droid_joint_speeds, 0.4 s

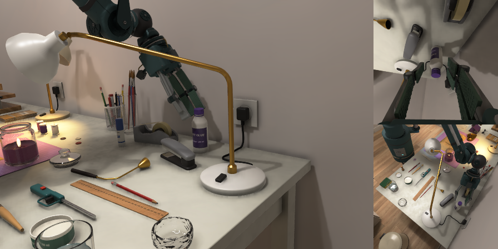R joints -41 44 135 -29 81 72, 840 511 134, 43 -25 -87, 48 88 -2, 72. Torso joints 168. Camera 767 -472 363, 6 96 -27, 99 -8 -6

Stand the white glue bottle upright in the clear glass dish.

[0.06, 0.14, 0.11, 0.01, -0.04, -0.01, 0.56, 0.000]
